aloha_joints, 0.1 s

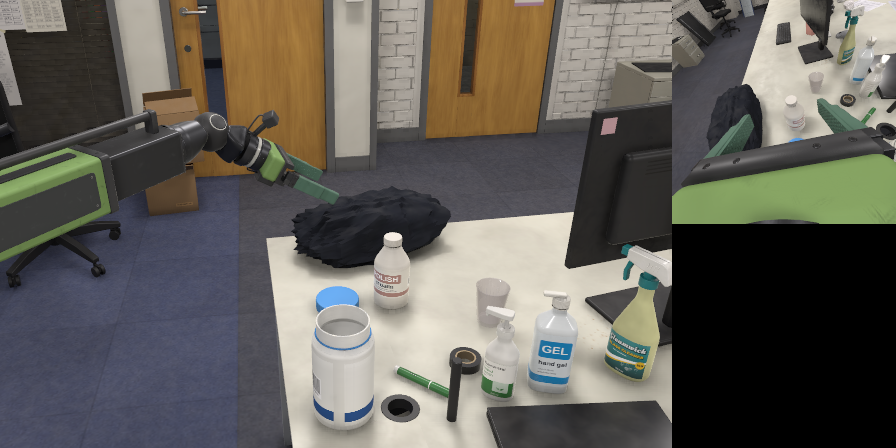R joints 42 131 -44 -49 -124, 565 -652 309, 14 -83 -54, -99 -16 0, 110. Torso joints 677. Camera -613 -529 837, 88 -11 -46, -13 -99 -1
[0.740, 0.131, -0.769, -0.848, -2.168, 1.00, 0.677]

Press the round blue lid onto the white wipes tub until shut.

[0.741, 0.131, -0.768, -0.849, -2.169, 1.00, 0.649]
